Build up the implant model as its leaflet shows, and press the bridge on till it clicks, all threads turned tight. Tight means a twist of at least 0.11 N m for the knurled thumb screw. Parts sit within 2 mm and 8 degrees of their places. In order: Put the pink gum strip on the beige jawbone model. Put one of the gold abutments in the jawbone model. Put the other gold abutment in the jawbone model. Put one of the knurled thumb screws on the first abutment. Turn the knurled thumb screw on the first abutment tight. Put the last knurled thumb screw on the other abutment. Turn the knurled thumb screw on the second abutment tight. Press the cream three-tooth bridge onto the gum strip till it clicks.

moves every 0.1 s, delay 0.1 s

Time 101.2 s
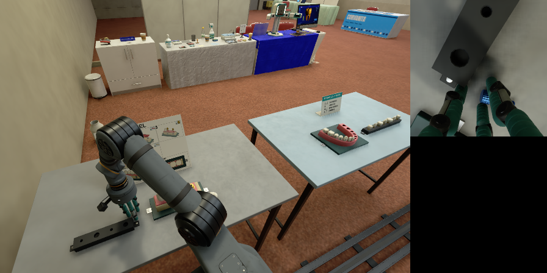C540 R420699355504600494401504488032e446578341

R500500499500500500481
hold
hold
hold
hold
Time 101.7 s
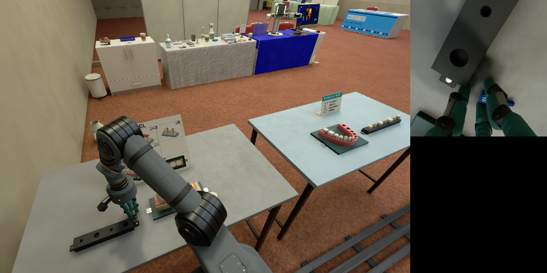C540 R420699355504600494401503488022e446578341

hold
hold
hold
R502483501501498500500
R504466502503496499500
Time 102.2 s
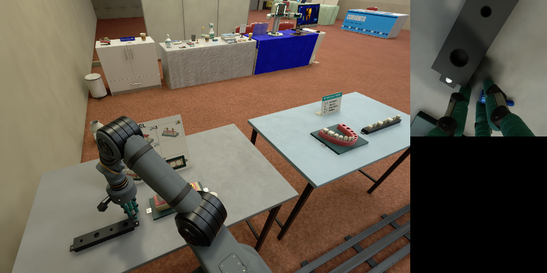C540 R420699355504600494401503488021e446578341

R513457505507488496500
R522456508511480492500
R527462511514475489500
R531469513516472486500
R532475513516471483500
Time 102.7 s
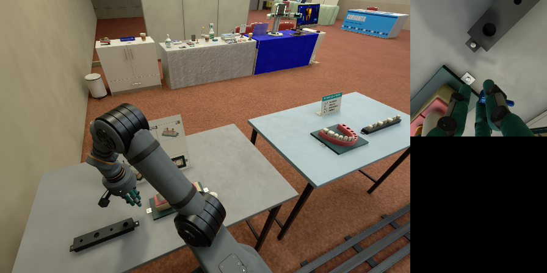C540 R429678359511599512409515462021e455562330

R532479513515471481500
R532482514514472479500
R532484514513474477500
R531486513512475476500
R531487512512476474500
